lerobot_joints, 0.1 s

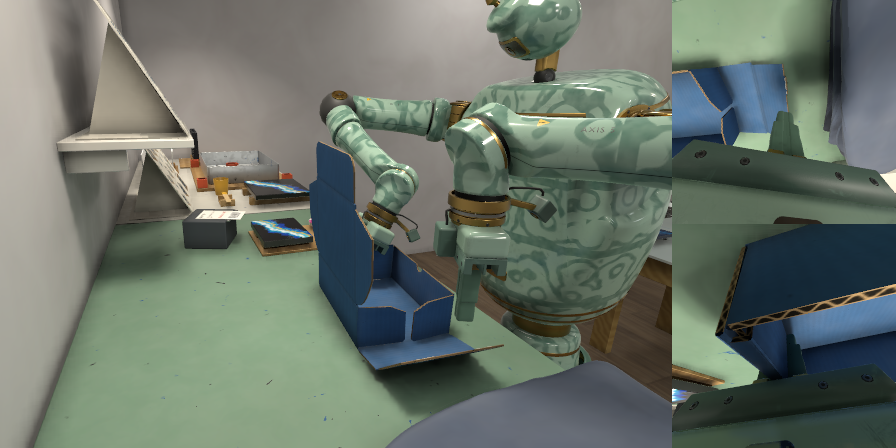R joints 111 26 -123 129 75 -89 145, 452 -111 26, 48 -3 -88, 8 100 0, 9. L joints 113 59 -99 119 128 -105 69, 450 258 128, 0 0 -100, 41 91 0, 0. Torso joints 241. Base. Camera 781 643 391, -35 -89 -30, -93 36 2
{"right_j1.pos": 110.7, "right_j2.pos": 26.0, "right_j3.pos": -122.8, "right_j4.pos": 129.2, "right_j5.pos": 74.6, "right_j6.pos": -88.8, "right_j7.pos": 145.4, "right_grip.pos": 8, "left_j1.pos": 112.7, "left_j2.pos": 58.6, "left_j3.pos": -99.2, "left_j4.pos": 119.2, "left_j5.pos": 127.8, "left_j6.pos": -105.1, "left_j7.pos": 68.8, "left_grip.pos": 0, "t1.pos": 240.9, "forward.pos": 0.0, "left.pos": 0.0, "turn_left.pos": 0.0}

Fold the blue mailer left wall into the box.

{"right_j1.pos": 110.5, "right_j2.pos": 26.0, "right_j3.pos": -122.8, "right_j4.pos": 129.0, "right_j5.pos": 74.8, "right_j6.pos": -88.5, "right_j7.pos": 145.2, "right_grip.pos": 6, "left_j1.pos": 112.7, "left_j2.pos": 61.0, "left_j3.pos": -101.2, "left_j4.pos": 116.4, "left_j5.pos": 125.9, "left_j6.pos": -103.7, "left_j7.pos": 77.7, "left_grip.pos": 1, "t1.pos": 240.8, "forward.pos": 0.1, "left.pos": 0.1, "turn_left.pos": 0.0}
